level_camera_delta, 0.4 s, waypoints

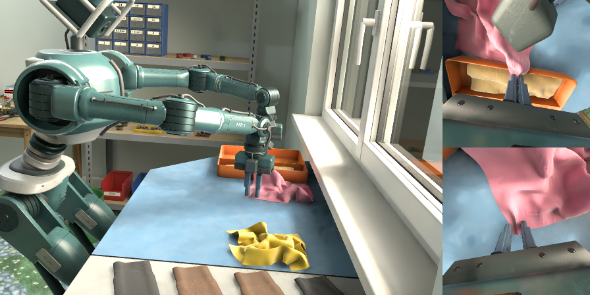R 123 488 1224, 1 100 1, 94 -1 -33, 20. L 163 428 1377, 0 100 -1, -99 1 11, 2. Base. Camera 1242, 2 28 96, 100 -6 0

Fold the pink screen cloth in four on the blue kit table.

R498501500500500500491 L500500500500500500499 B500500500
